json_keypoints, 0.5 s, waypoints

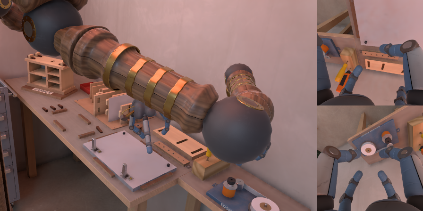R 624 -477 294, 28 -12 -95, 93 29 23, 70, tips 0 -45 179, 45 0 179, 0 45 179, -45 0 179. L 578 -76 183, 30 -18 -94, -66 67 -34, 70, tips 0 45 178, 146 0 157, 0 -45 178, -144 0 160. Base. Camera -194 -890 822, 63 66 -41, 75 -66 10
{"right": {"points": [590.9, -462.4, 408.6, 582.5, -489.9, 283.7, 666.0, -463.5, 304.8], "thumb": [0.0, -44.8, 178.6], "index": [44.7, -0.3, 179.0], "middle": [0.0, 44.9, 179.1], "ring": [-44.7, 0.4, 179.1]}, "left": {"points": [542.8, -54.2, 295.8, 548.4, -45.8, 168.1, 608.1, -105.8, 198.4], "thumb": [0.0, 45.0, 177.5], "index": [146.2, 0.0, 157.5], "middle": [0.0, -44.5, 177.8], "ring": [-143.7, 0.1, 159.6]}, "base": [0.0, 0.0, 0.000]}

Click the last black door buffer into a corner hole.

{"right": {"points": [591.3, -462.6, 407.9, 583.0, -490.1, 283.1, 666.2, -463.7, 304.0], "index": [45.0, -0.7, 179.1], "middle": [0.5, 44.7, 179.2], "ring": [-45.1, 0.3, 179.2]}, "left": {"points": [536.8, -48.6, 294.5, 542.4, -40.8, 166.6, 602.4, -100.7, 197.5], "thumb": [0.0, 45.0, 177.1], "index": [145.3, 0.0, 157.3], "middle": [0.0, -44.4, 177.8], "ring": [-147.0, 0.1, 156.5]}}
